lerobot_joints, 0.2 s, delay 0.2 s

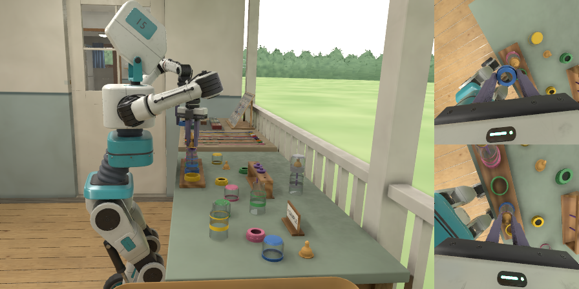R joints 112 26 -94 122 -69 85 39, 312 -57 157, 0 0 -100, 82 -57 0, 25. L joints 138 41 -109 125 127 -82 137, 309 143 223, 0 0 -100, 88 -48 1, 57. Torso joints 328. Base. Camera 24 -1574 493, 25 94 -21, 97 -25 2
{"right_j1.pos": 112.5, "right_j2.pos": 25.7, "right_j3.pos": -93.8, "right_j4.pos": 121.6, "right_j5.pos": -69.5, "right_j6.pos": 84.5, "right_j7.pos": 38.7, "right_grip.pos": 20, "left_j1.pos": 138.5, "left_j2.pos": 40.8, "left_j3.pos": -109.4, "left_j4.pos": 125.1, "left_j5.pos": 127.3, "left_j6.pos": -82.3, "left_j7.pos": 136.9, "left_grip.pos": 44, "t1.pos": 328.0, "forward.pos": 0.0, "left.pos": 0.0, "turn_left.pos": 0.0}

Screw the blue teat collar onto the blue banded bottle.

{"right_j1.pos": 111.9, "right_j2.pos": 25.6, "right_j3.pos": -94.6, "right_j4.pos": 122.2, "right_j5.pos": -70.6, "right_j6.pos": 83.8, "right_j7.pos": 39.2, "right_grip.pos": 18, "left_j1.pos": 138.5, "left_j2.pos": 40.8, "left_j3.pos": -109.3, "left_j4.pos": 125.1, "left_j5.pos": 127.4, "left_j6.pos": -82.4, "left_j7.pos": 136.9, "left_grip.pos": 43, "t1.pos": 327.4, "forward.pos": 0.0, "left.pos": -0.1, "turn_left.pos": 0.0}
